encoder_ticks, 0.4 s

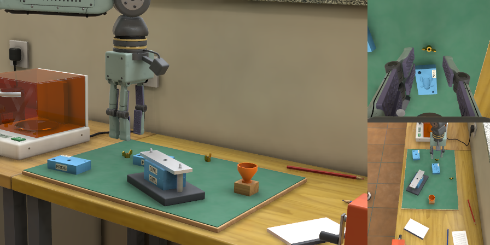R joints -64 99 91 95 82 88 48, 742 157 71, 0 0 -100, 98 21 0, 43. Torso joints 515. Camera 52 -766 346, 65 72 -22, 75 -66 3
1316,3170,3087,3124,2979,3049,2592,43,515

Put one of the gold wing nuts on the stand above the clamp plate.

1321,3144,3117,3125,3006,3022,2580,43,515
